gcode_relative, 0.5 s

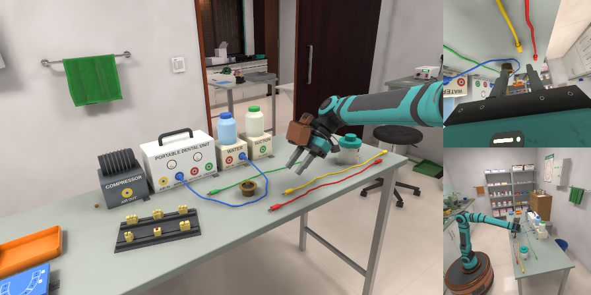R 716 137 83, -12 69 -71, -98 -18 -1, 38. Camera 37 513 496, 90 -19 -39, -24 -97 -8

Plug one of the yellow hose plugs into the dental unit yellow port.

G91 G1 X-2.8 Y-7.9 Z-9.4 A0.2 B0.0 C2.1 S38.3
